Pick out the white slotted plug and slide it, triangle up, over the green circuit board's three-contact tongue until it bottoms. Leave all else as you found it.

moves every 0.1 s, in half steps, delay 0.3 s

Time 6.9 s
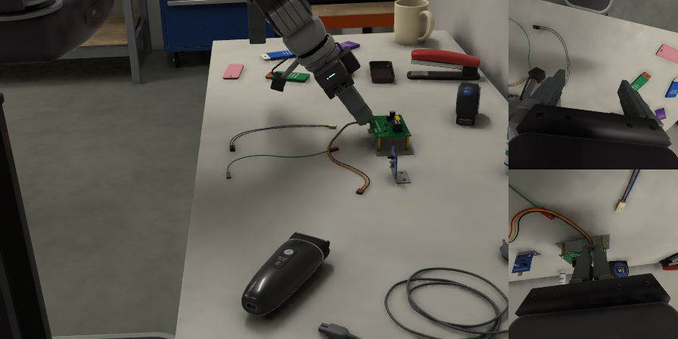C526 R544622547557582501499500600009e467524529 L497593581500600500498500600094e461477589

hold
hold
R504498501
R497498500
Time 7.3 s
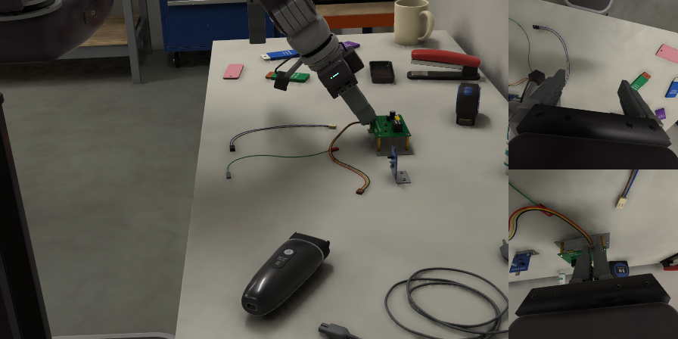C526 R545622547556583501498500600009e469524530 L497593581501600500498500600094e462477589

R496498499
hold
hold
L497498500
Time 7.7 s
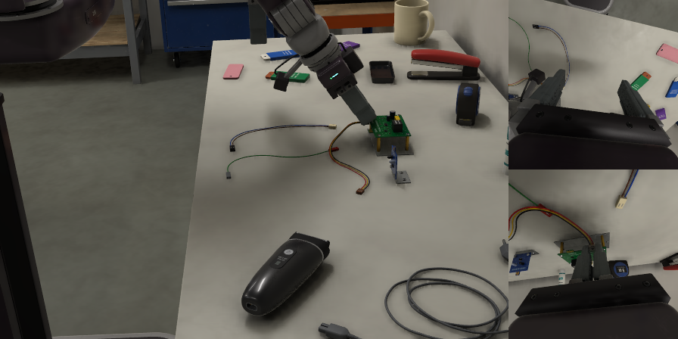C526 R545622547557582501499500600009e468524529 L498593581500600500498500600094e462477589

R496498499500500500513
hold
R497498500
hold
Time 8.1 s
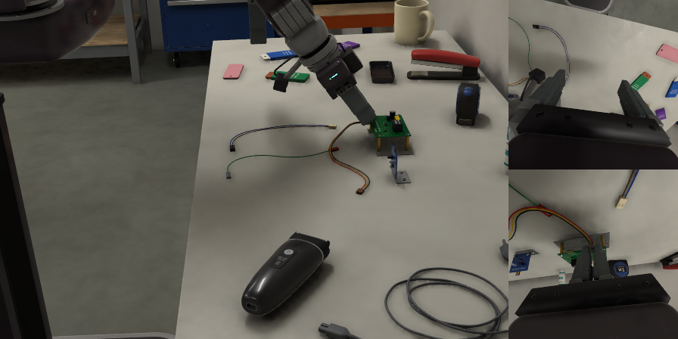C526 R545622547558582501498500600009e467524529 L498593581500600500498500600094e461477589

R498496499
R496486499
R490474500500500500508
R480452501
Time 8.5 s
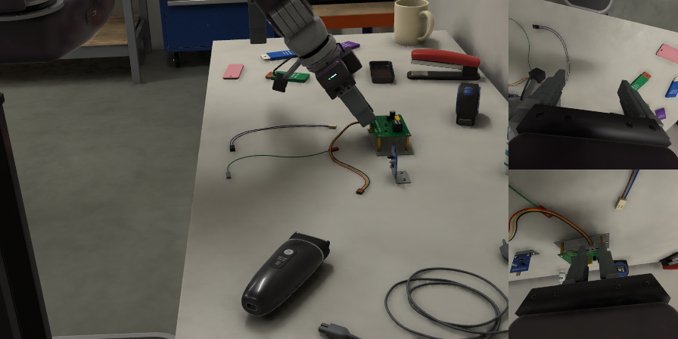C526 R545622547558582501498500600022e467524529 L497593581500600500498500600094e461477589

R467434499500500500516
R457426499
R454432499
R461452500
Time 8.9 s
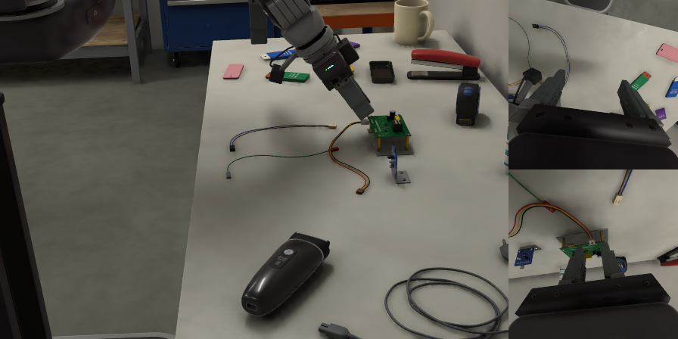C526 R543616547558582501498500600030e465519529 L498593581500600500498500600094e461477589

R474470499
R486486500
hold
hold
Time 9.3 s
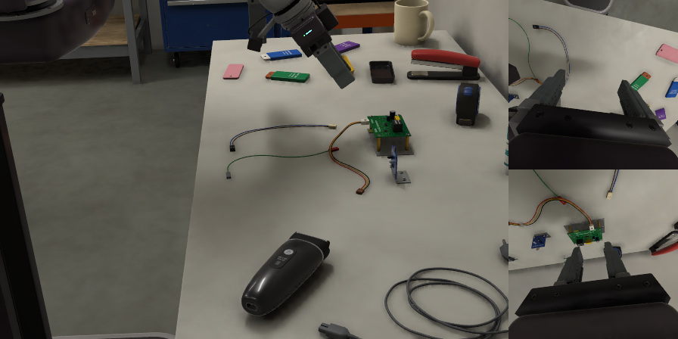C526 R534602547558581501498499600040e457505527 L497593581500600500498500600094e461477589

hold
hold
hold
hold
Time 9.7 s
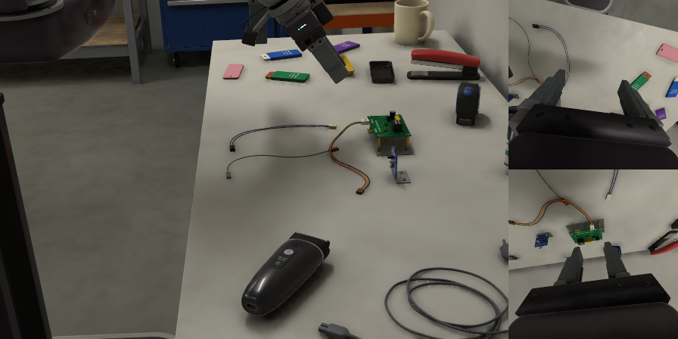C526 R533600547558582501498500600040e455503527 L498593581500600500498500600094e462477589

hold
hold
hold
hold
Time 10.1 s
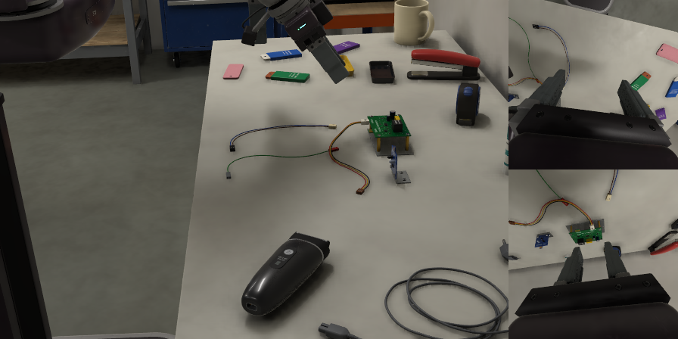C526 R532600547558582501498500600040e455503527 L498593581500600500498500600094e461477589

hold
hold
hold
hold
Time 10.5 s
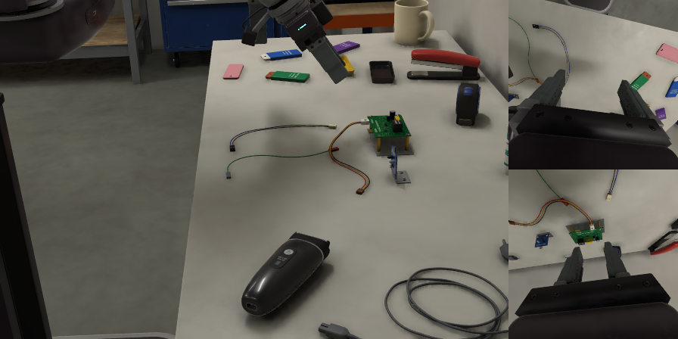C526 R533601547558582501498500600040e455503527 L498593581500600500498500600094e461477589

done
